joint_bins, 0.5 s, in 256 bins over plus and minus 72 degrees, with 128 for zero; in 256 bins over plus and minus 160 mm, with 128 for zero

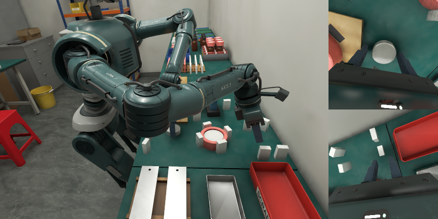R joints 84 47 -90 93 69 -75 -124, 567 -252 106, 33 -5 -94, -13 -99 1, 30. L joints 101 -12 -120 100 -84 56 -72, 289 -103 23, 0 -1 -100, 0 -100 2, 78. Torso joints 372. Base. Camera 351 -745 513, -12 84 -52, 99 9 -8

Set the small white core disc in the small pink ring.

128 128 128 128 128 128 128 69 127 128 128 127 128 129 127 109 128 128 128 128
